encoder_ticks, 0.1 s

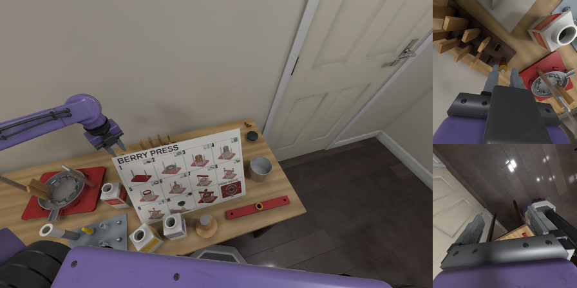R joints 147 68 29 54 -32 -118 -71, 450 -670 354, 0 0 -100, -100 6 0, 94. L joints 139 75 27 108 -58 -87 -76, 447 415 175, -1 1 -100, -80 60 2, 28. Torso joints 796. Base. Head 6 54. Camera 122 7 722, 58 6 -81, 10 -100 0
3717,2821,2376,2657,1688,706,1240,94,3630,2897,2353,3273,1389,1057,1179,28,796,0,0,2048,2112,2666

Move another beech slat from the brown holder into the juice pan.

3721,2823,2375,2661,1688,704,1243,94,3472,2766,2437,3237,1377,1190,942,28,797,0,0,2048,2112,2666
